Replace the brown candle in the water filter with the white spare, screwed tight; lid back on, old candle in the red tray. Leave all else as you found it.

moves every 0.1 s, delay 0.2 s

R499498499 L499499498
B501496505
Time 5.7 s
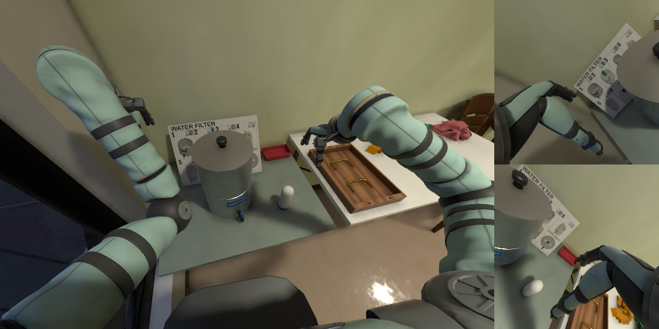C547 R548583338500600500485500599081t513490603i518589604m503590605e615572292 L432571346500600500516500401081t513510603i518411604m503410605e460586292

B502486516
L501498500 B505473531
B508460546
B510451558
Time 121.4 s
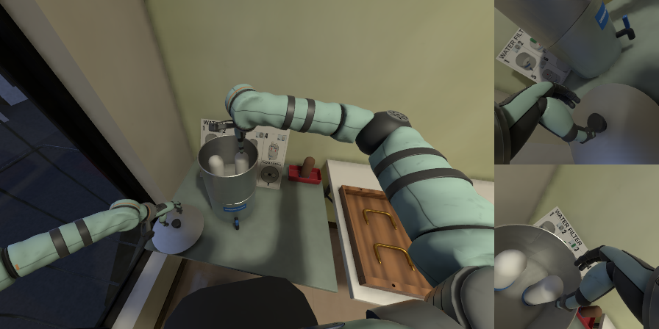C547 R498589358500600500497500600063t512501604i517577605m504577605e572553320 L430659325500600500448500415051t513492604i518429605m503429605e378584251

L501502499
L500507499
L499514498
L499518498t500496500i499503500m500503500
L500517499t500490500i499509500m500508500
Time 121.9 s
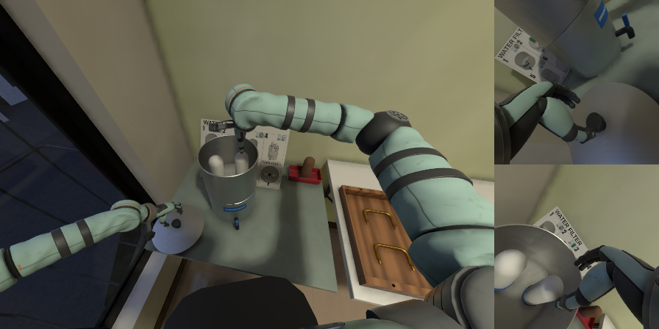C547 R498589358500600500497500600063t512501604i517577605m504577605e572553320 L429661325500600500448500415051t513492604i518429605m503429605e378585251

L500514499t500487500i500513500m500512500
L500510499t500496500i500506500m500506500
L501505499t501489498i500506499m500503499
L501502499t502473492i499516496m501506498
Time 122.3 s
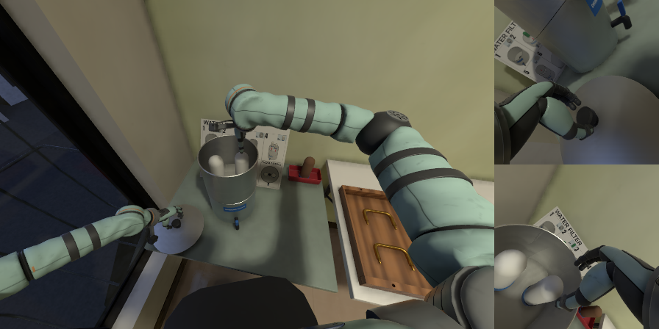C547 R498590358500600500497500600063t512501604i517577605m504577605e572553320 L429669324501600500448500415036t513484604i518437605m503436605e381589252

Lt505459481i499526491m501512496
L501499499t505460480i499528489m501512496
Lt506458478i499531487m500515495
Lm500516495
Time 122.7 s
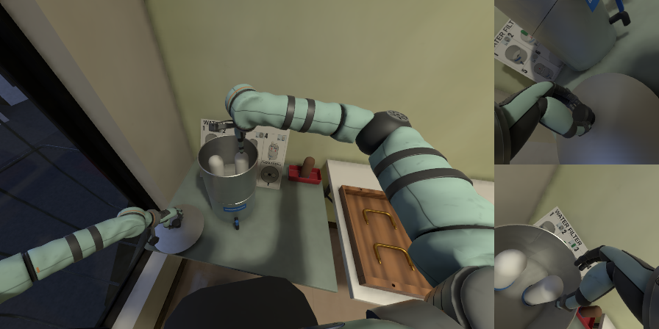C547 R498589358500600500497500600063t512501604i517577605m504577605e572553320 L429670324500600500448500415027t513479604i518439605m503440604e381590252

R504497498 L501498500t506459478
R508494496500499500500 L501497500t505463482i499527490m501513496
R517492492500498500500 L501494499t504467486i499523492m501511496
R527492488500497500500 L501489499t503472489i496518494m501509497
R537492483500497500500 L501481499501499501500t505478493i492513496m501507498
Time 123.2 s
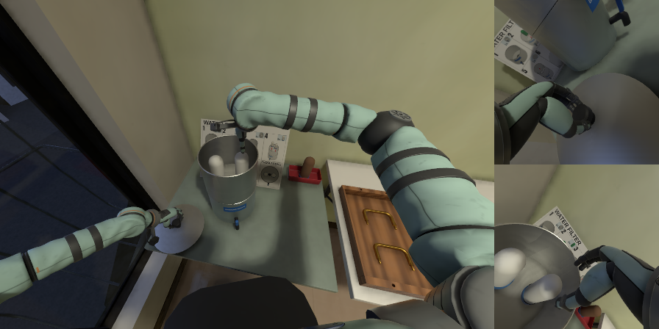C547 R499589357500600500496500600063t512501604i517577605m504577605e574552320 L429670324500600500448500415026t513479604i521441605m502440605e381590252

R544493480500497500500 L501473499500498501500t506484496i495510497m501505498
R547494479500496500500 L502462499500496500500t505486497i497510498
R546494480499496500500 L501453499500495500500
R543495481499496500500 L501449499500494500500t502482495i498512497m501505498
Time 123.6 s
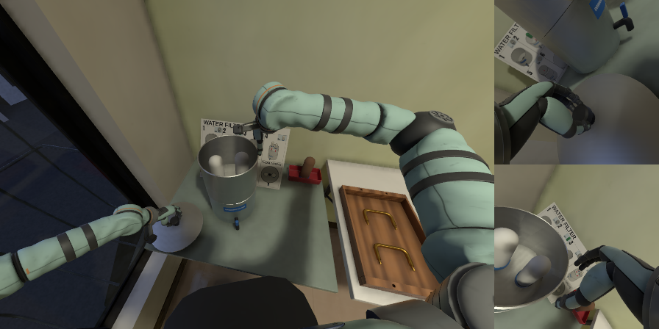C547 R514586351500600501492499600063t512501604i517577605m504577605e590550314 L429663324500600500449500414028t512480604i520440605m502440605e379587250

R538495483499496499500 L501447500500493500500t502476492i498517495m501508498
R528496487 L500447500500493500500t502471489i498520493m501509497
R518497492500499500500 L500447499500494500500t503466485i498524491m501512496
R509498496500499500500 L500447499500493500500t503465484i499525491
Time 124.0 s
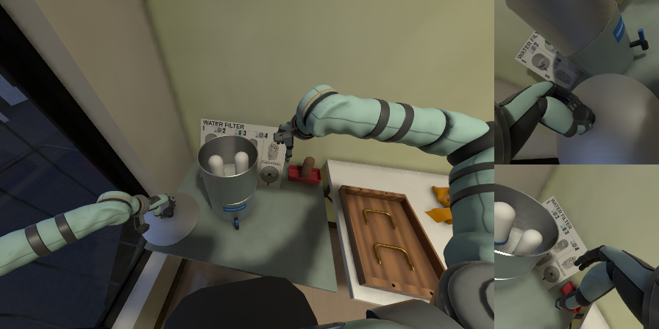C547 R532584343500600500485500599063t512501604i517577605m504577605e608548303 L429642324500600500458500409028t514480604i518440605m503440605e374577249

L500447500500493499500
L500447500500493499500t502467486i499523492m502511496
L501447499500494500500t502471488i497520493m502510496
L501447499500494500500t501475491i498517495m501508497
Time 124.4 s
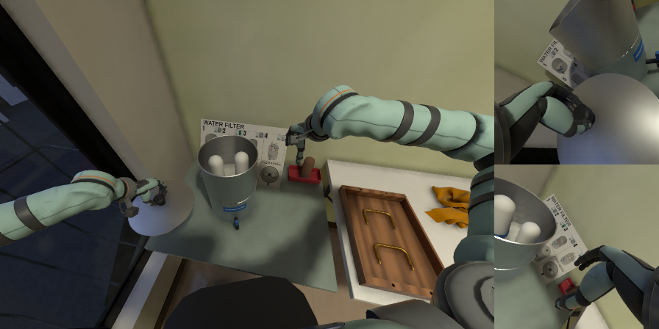C547 R537584341500600500484500599063t512501604i517577605m504577605e613547298 L429620324500600500467500405026t514479604i520440605m502441605e371565249

L501446500500493500500t501478493i499515496m501507498
L504448502499493500500t500479493i499514496
L510451504499493500500t500481494
L519459510500493500500m502507498
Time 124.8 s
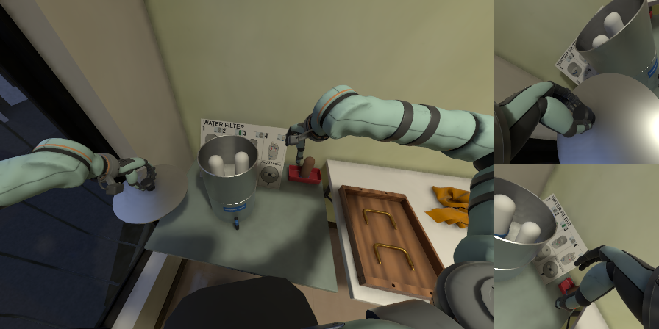C547 R537584341500600500484500599063t512501604i517577605m504577605e613547298 L429597324500600500477500403027t514480604i518440605m503440605e370552249

L528468516501493500500
L537480520500494500500t502476492i499517495m501508497
L542489522500494500500t502473490i499519494m501510497
L544494523501493500500t503471489i498520494
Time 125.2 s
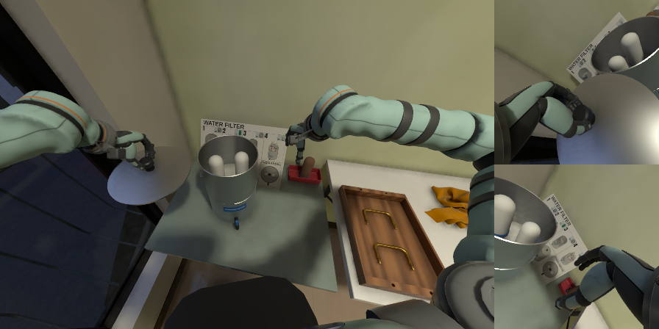C547 R537584341500600500484500599063t512501604i517577605m504577605e613547299 L436580329500600500488500401028t513480604i518440605m503440605e375545261

L545496524501493500500i498520493m501510496
L545497524501493500500
L545497523501493500500
L545497523501494500500
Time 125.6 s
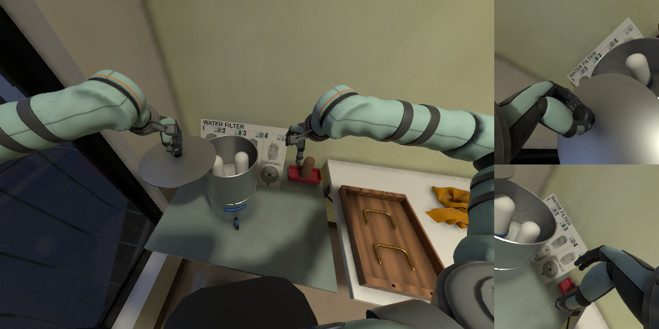C547 R537584341500600500484500599063t512501604i517577605m504577605e613547298 L455578339500600499498499400027t513480604i518440605m503440605e389544280

L544498523501494499500t502472490i499519494m501509497
L539503521501494499500
L533508518501494500500
L522510512501495500500t502474491i498517495
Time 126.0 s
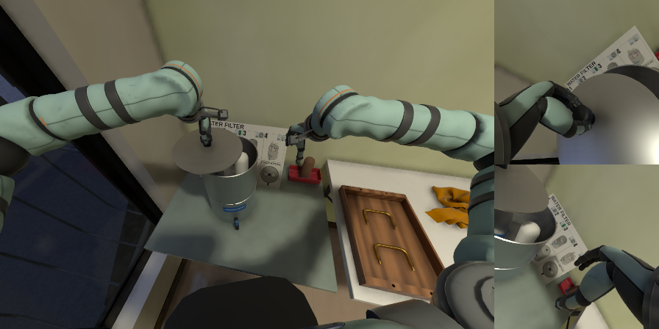C547 R536584341500600500484500599063t512501604i517577605m504577605e612547298 L475577350500600499508499400027t513480604i518440605m503440605e409541295

L512510506
L504505502501499499500t503475491m501508497
Li499516495
hold
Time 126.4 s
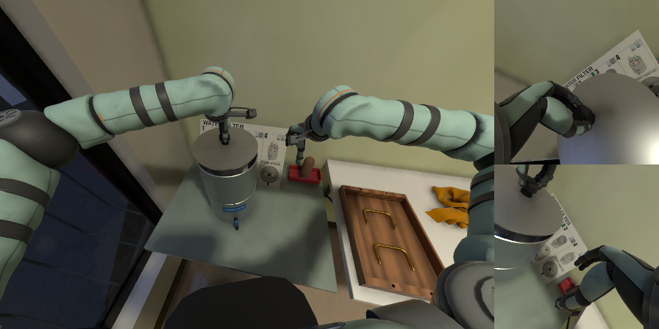C547 R536584341500600500484500599063t512501604i517577605m504577605e612547298 L485582356499600500515500401028t513480604i518440605m503440605e421543299

L499498498
Lt502474490i499518494m501509497
hold
L498498498
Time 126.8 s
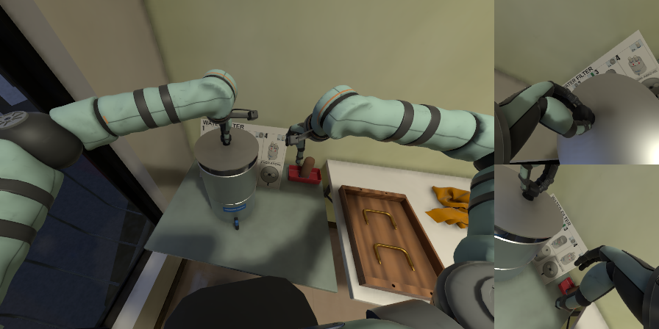C547 R536584341500600500484500599063t512501604i517577605m504577605e612547298 L486582357500600500516500401028t513480604i518440605m503440605e422543300

R498498498 Lt502473490i499519494m501510497
L498498498t503472490
hold
hold
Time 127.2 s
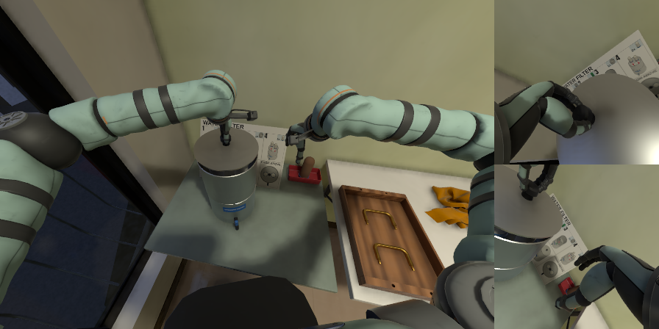C547 R536584341500600500484500599063t512501604i517577605m504577605e612547298 L486583357500600500516500401027t513480604i518440605m503440605e422543300

Lt503473490
L499499498t503474491i498518495m502509497
L499501498
L500504498t502475491i498517495
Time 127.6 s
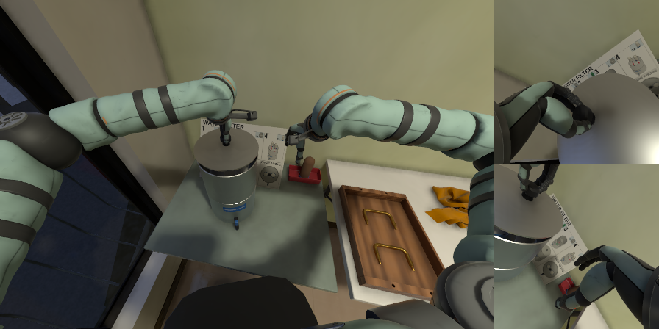C547 R536584341500600500484500599063t512501604i517577605m504577605e612547298 L486583357500600500516500401027t513480604i519440605m503440605e422543300

L500507497
L500507496501500500500t502476492
L500505495
L500504495
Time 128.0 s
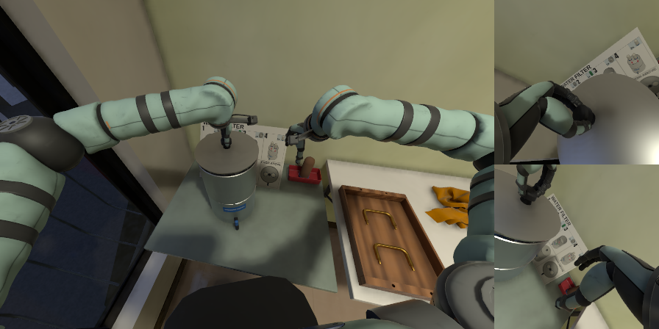C547 R536584341500600500484500599063t512501604i517577605m504577605e612547298 L486586356500600500516500401028t513480604i518440605m504440605e422545300

R499499499 L500503495
L500502497t503474491
L499501498
L499501499
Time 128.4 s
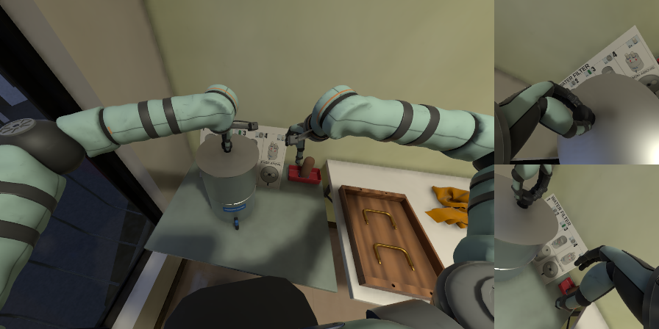C547 R536584341500600500484500599063t512501604i517577605m504577605e612547298 L486588355500600501516501401028t513480604i518441605m504440605e421546300

Lt503473490i499518494
L499502499t503471490i499519494m501510497
Lt503471489
Li498519494
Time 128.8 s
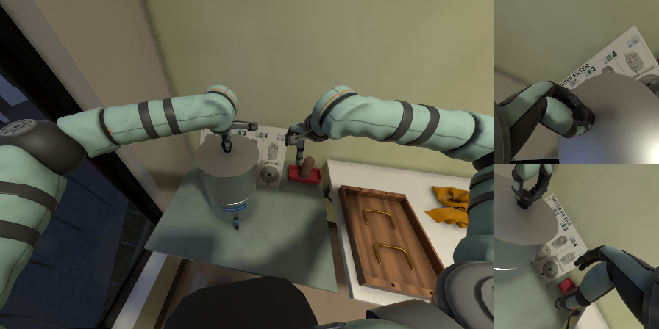C547 R536584341500600500484500599063t512501604i517577605m504577605e612547299 L486589355500600501516501401027t513480604i519441605m504440605e421547300

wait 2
Lt501485497i499510498m500505499
L499501499t501500500i501500500m500501500
L499500499t500501500i500499500m500499500
L499499499t500501500i500498500m501498500
L500496499t500501500i500498500m500498500
L500492499t500502500i500497500m500497500
L499485498t500509499i500492500m500492500
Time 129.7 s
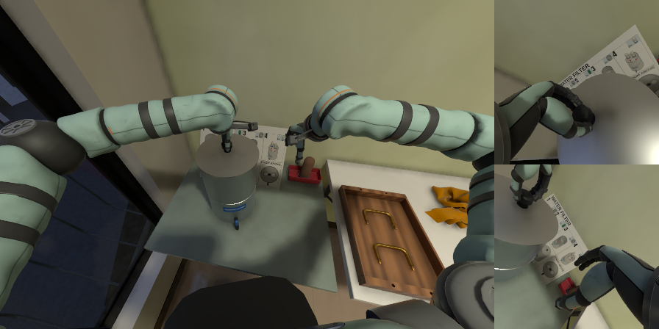C547 R536584341500600500484500599063t512501604i517577605m504577605e612547298 L486588355500600501516501401032t513483604i519438605m504438605e421547300

L498477497t500516499i499487500m500486500
L495467492t500517500i499484500m500483500
L492461486t500517500i499482499m500482500
L490460480499500500500t500514499m500486500
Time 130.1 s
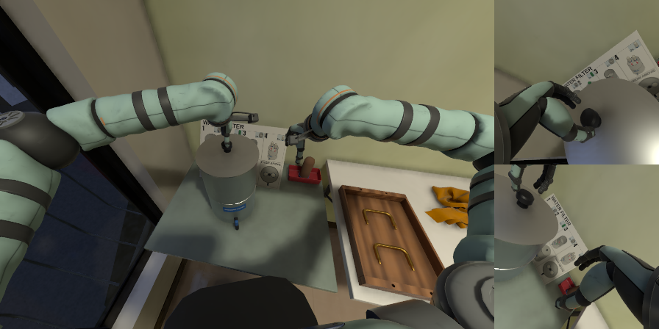C547 R536584341500600500484500599063t512501604i517577605m504577605e612547298 L486581354500600501516501401053t513494604i519428606m504428605e421543300

L488462476i500491499m500491500
L489471480i500496499
L492481486
L496490493
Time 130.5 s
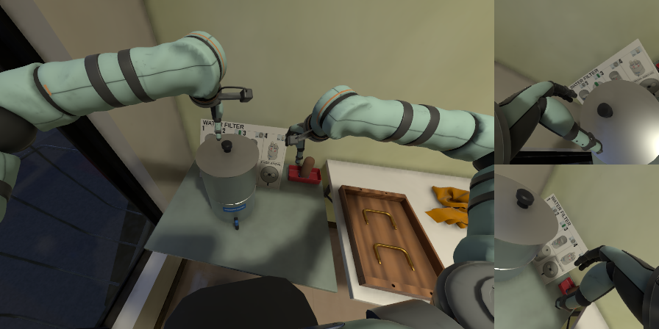C547 R536584341500600500484500599063t512501604i517577605m504577605e612547298 L482565346500600501516501401081t513510603i518412604m504411605e416531296

hold
hold
hold
hold
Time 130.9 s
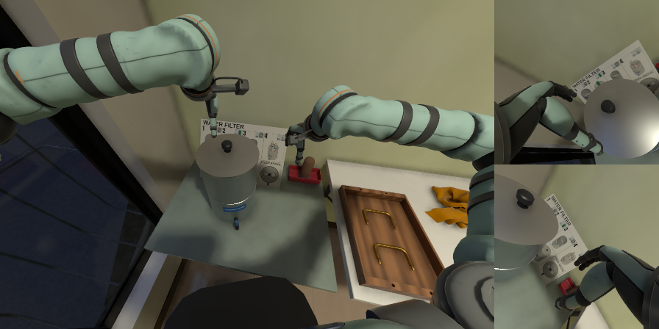C547 R536584341500600500484500599063t512501604i517577605m504577605e612547298 L480562344500600500516500401081t513511603i518411604m504410605e414528294

hold
hold
L499499498
hold
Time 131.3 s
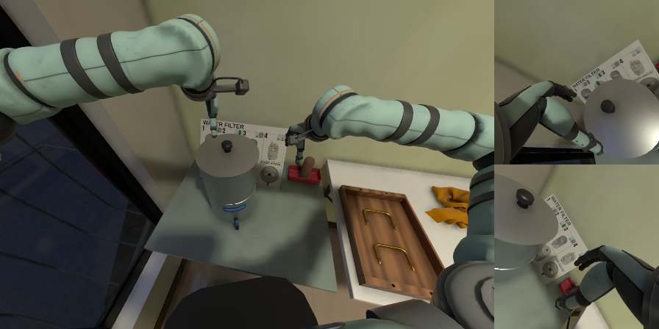C547 R536584341500600500484500599063t512501604i517577605m504577605e612547298 L480562344500600500516500401081t513511603i518411604m504410605e414528294

hold
hold
hold
hold
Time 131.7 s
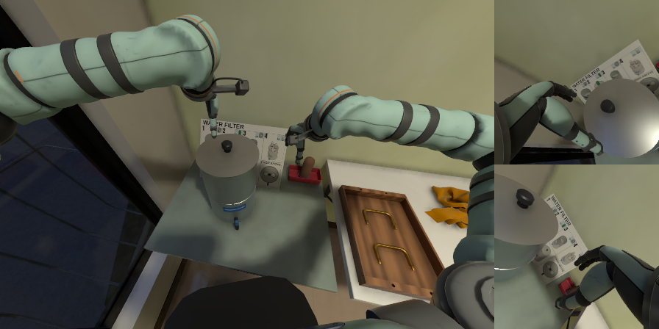C547 R536584341500600500484500599063t512501604i517577605m504577605e612547298 L480562344500600500516500401081t513511603i518411604m504410605e414528294

done
